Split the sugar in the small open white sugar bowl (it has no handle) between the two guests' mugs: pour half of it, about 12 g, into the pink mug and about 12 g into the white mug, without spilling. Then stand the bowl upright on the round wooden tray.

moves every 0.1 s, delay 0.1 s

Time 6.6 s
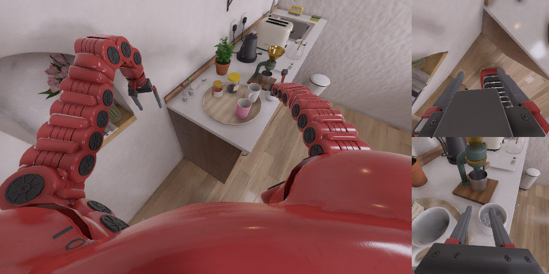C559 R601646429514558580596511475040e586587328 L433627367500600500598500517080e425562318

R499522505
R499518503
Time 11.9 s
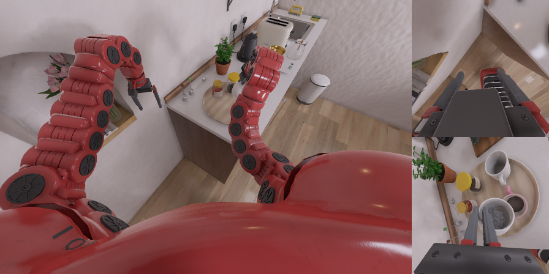C559 R544619403493583556540553425009e533591329 L434626367500600500598500517080e426562318

R491502492
R495501495
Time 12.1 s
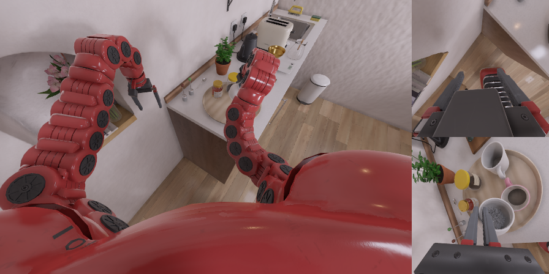C559 R542619401493583556533555423009e529592327 L434626367500600500598500517080e426562318

R498500497500501501500
hold
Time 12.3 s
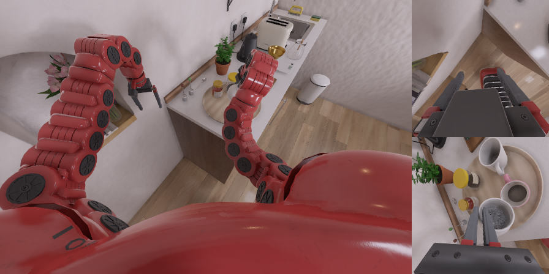C559 R540620400492583556528555422009e528592327 L434626367500600500598500517080e426562318

R500498498
hold
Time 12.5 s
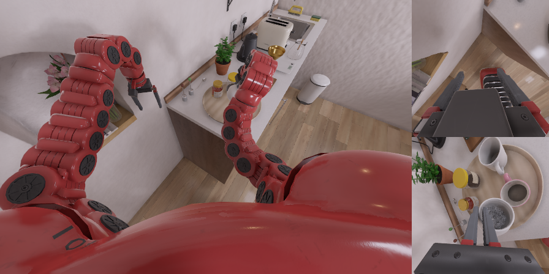C559 R540620400492583556528555422009e528593327 L434626367500600500598500517080e426562318

hold
hold
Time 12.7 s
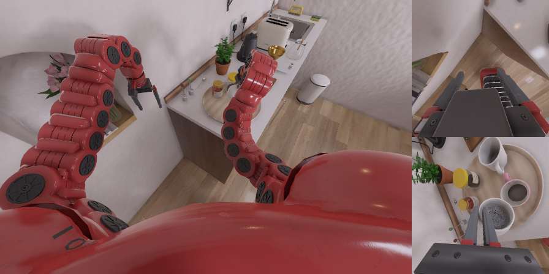C559 R540620400492583556528556422009e528592327 L434626367500600500598500517080e426562318

hold
R501498498
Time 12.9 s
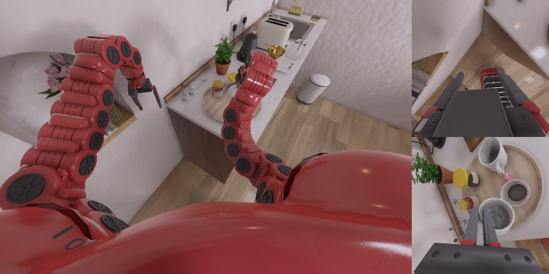C559 R540620400492583556528556422009e528592327 L433626367500600500598500517080e426562318

hold
hold
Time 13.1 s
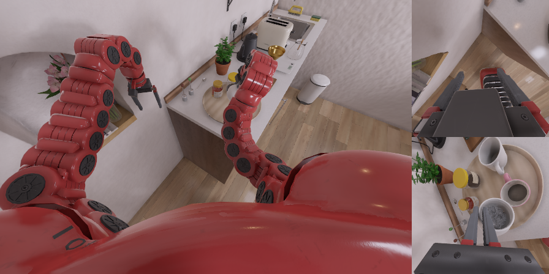C559 R540620400492583556528556422009e528592327 L433626367500600500598500517080e426562318

R503499500500503502500
R504499501500507505500
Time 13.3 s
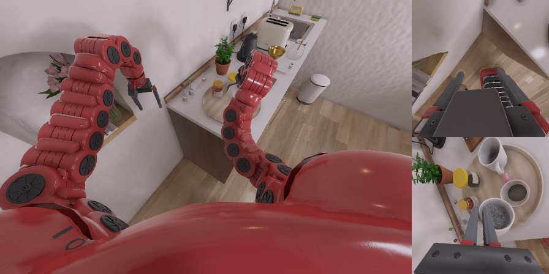C559 R540620400492583556528556422009e528592327 L434626367500600500598500517080e426562318

R508500502501511509500
R509500503502514512500
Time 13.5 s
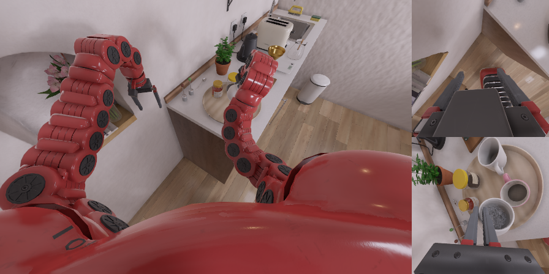C559 R541620400492583556525556421009e528593327 L434626367500600500598500517080e426562318

R512501503503516514500
R513501503504517516500
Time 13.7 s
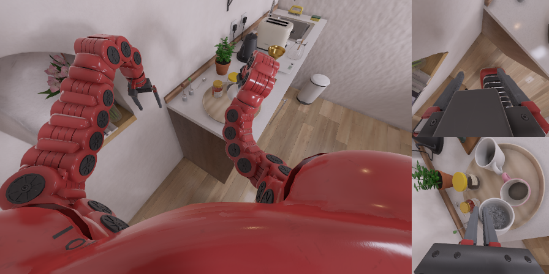C559 R542621401491582557516558420009e530593327 L434626367500600500598500517080e426562318

R514501502505516517500
R514501501506515518500
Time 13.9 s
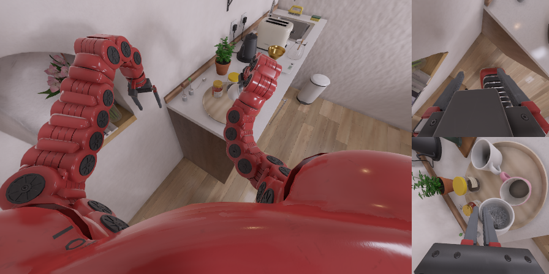C559 R543621402491580559507559420009e531595326 L433626367500600500598500517080e426562318

R515502500507513518500e513520495
R514503499508512519500
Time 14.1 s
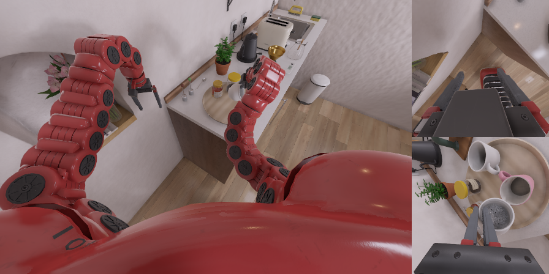C559 R545622402488578562494562422009e532597325 L433626367500600500598500517080e426562318

R513504498509510519500
R513504497509508520500
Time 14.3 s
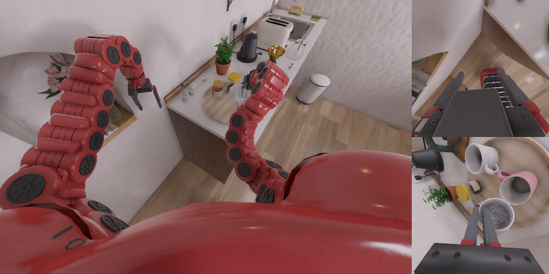C559 R548622403485574566482564425009e534600324 L433626367500600500598500517080e426562318

R513505495510507520500
R513504495511506520500e520531486 Le499500502
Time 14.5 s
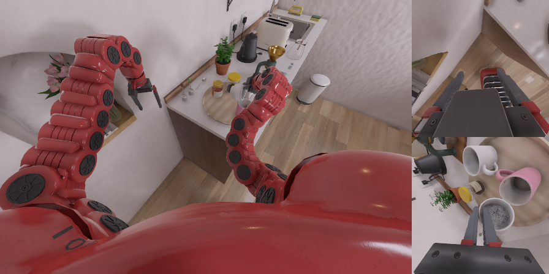C559 R550623402482569570472565429009e536603322 L434626367500600500598500517080e426562318

R513504494512505520500e520536484
R512503494512505520500e519536484
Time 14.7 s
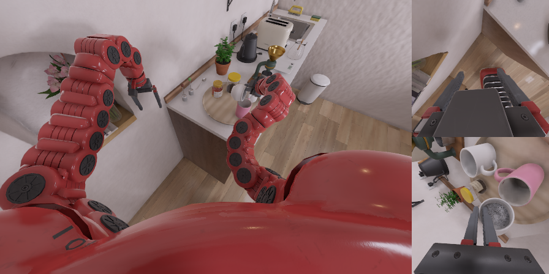C559 R552624402477563575462565434009e538607319 L434626367500600500598500517080e426562318

R512503493512505520500e514533481
R510502493512505519500e510531481
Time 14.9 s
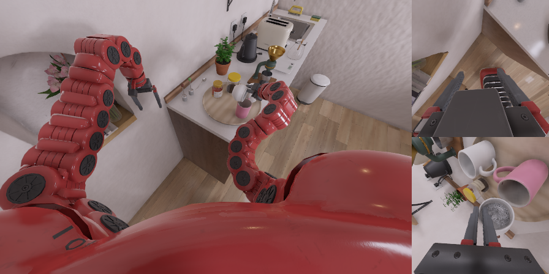C559 R554625401472553580451564441009e542613317 L433627367500600500598500517080e426562318

R510501493511505518500e508530481
R509500494511505516500e507527484
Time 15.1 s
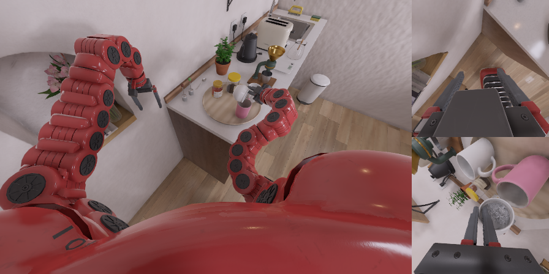C559 R555626401470546583445563445009e543618314 L433626367500600500598500517080e426562318

R507500494509503513500e505522486
R505500494507502510500e504518489
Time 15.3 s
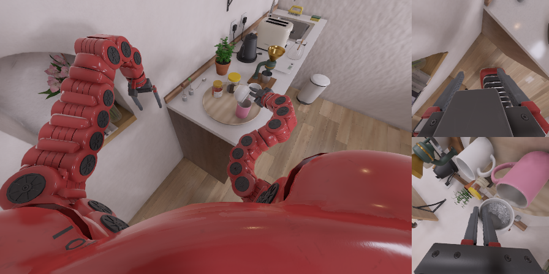C559 R557626400468536588435560452009e545622311 L433627367500600500598500517080e426562319

R504498496506502507500
R503498497504501505500
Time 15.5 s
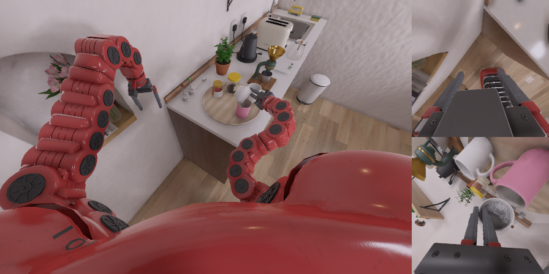C559 R558627399467530589431557455009e545625309 L433627367500600500598500517080e426562319

hold
R501499498501500502500
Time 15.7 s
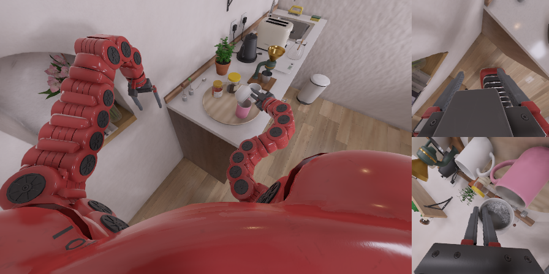C559 R559627399467527590430557457009e545627308 L433627367500600500598500517080e426562319

hold
hold
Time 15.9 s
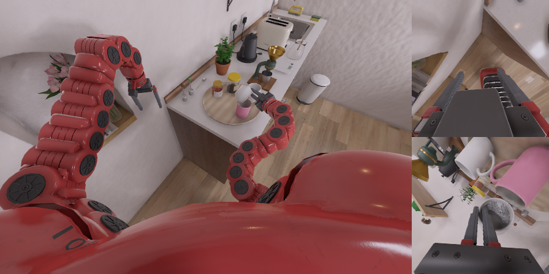C559 R559627399467526591429556458009e545627308 L433627367500600500598500517080e426562319

hold
hold
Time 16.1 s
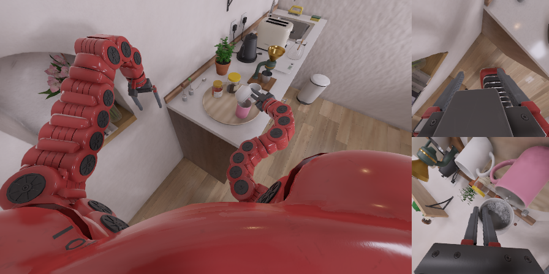C559 R559627398467526591428556458009e545627308 L433627367500600500598500517080e426562319

R501498498502501503500
R502498497503501504500e502508496
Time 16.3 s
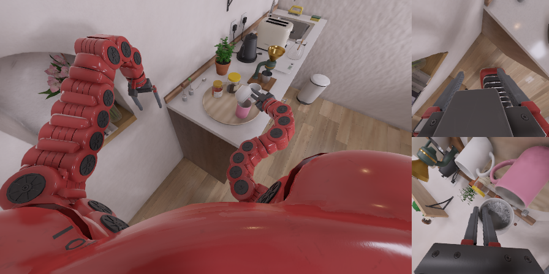C559 R559627398467526591428556458009e545627308 L433627367500600500598500517080e426562319

R502498497503501504500
hold
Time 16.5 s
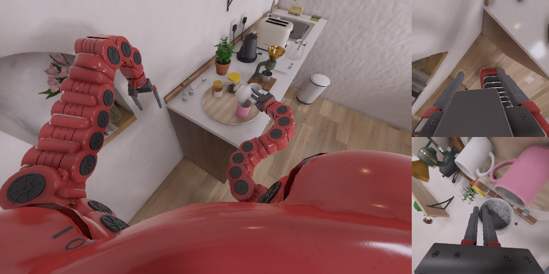C559 R559627398467524591427555459009e545628307 L433627367500600500598500517080e426562319

hold
R500498499
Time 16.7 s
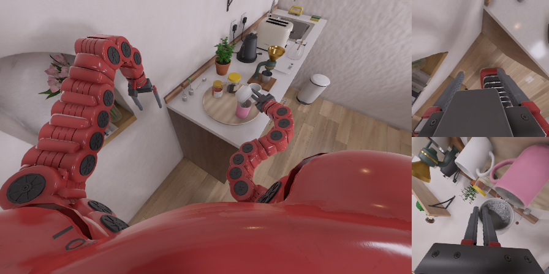C559 R560627398467522592426554460009e546629307 L433627367500600500598500517080e426562319

hold
hold
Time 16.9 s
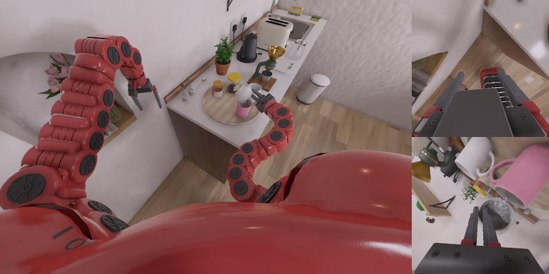C559 R560627398467522592426554460009e546629307 L433627367500600500598500517080e426562319

hold
hold
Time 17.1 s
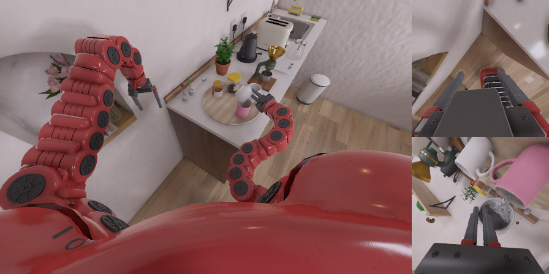C559 R560627398467522592426554460009e546629307 L433627367500600500598500517080e426562319

hold
R500498498501500502500
